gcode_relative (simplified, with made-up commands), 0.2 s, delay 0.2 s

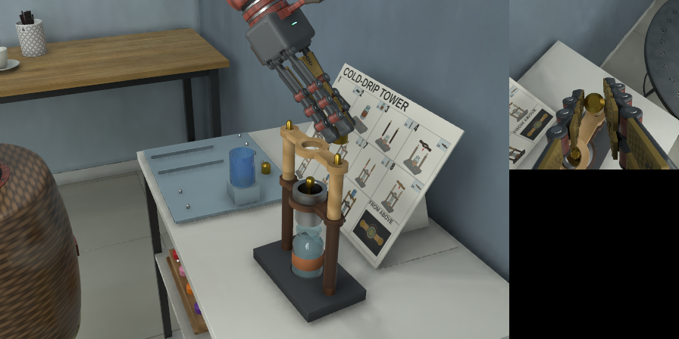R 549 -346 347, 32 -55 -78, -87 -50 -1, 22. Base. Camera 83 -908 664, 44 76 -48, 86 -51 -2

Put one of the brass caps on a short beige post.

G91 G1 X-0.6 Y-0.3 Z-5.5 A-0.4 B-0.3 C0.0 S12.5
